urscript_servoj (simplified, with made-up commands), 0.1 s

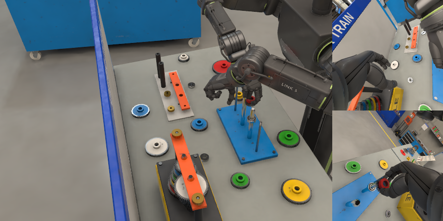R joints 106 9 -96 103 117 -48 -21, 347 152 212, 0 0 -100, -30 95 0, 22, tips 12 21 104, 20 56 105, 6 56 105, -9 36 47, -18 35 43. L joints 127 65 -107 111 110 -64 0, 480 218 305, 0 0 -100, -70 71 0, 42, tips 13 -12 105, 20 -66 105, 5 -66 105, -8 -34 56, -18 -33 50. Torso joints 712. Base. Camera 756 980 1047, -10 -71 -70, -97 21 -8
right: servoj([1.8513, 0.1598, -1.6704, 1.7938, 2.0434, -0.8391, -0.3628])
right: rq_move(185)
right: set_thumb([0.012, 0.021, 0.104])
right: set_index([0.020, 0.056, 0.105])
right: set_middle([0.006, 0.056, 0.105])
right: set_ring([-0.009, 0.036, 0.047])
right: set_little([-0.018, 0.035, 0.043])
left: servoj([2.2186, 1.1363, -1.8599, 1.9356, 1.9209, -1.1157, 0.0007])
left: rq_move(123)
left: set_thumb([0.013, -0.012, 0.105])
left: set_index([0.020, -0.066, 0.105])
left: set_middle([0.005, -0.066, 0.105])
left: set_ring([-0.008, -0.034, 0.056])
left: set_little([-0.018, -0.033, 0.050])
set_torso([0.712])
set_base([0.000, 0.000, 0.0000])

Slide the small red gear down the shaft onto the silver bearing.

right: servoj([1.8326, 0.1253, -1.6495, 1.7654, 2.0594, -0.8656, -0.4092])
right: rq_move(231)
right: set_thumb([0.013, 0.039, 0.099])
right: set_index([0.019, 0.047, 0.103])
right: set_middle([0.005, 0.047, 0.102])
right: set_ring([-0.009, 0.036, 0.046])
left: set_thumb([0.012, -0.012, 0.104])
left: set_ring([-0.008, -0.034, 0.055])
left: set_little([-0.018, -0.033, 0.051])
set_base([0.000, 0.000, 0.0001])
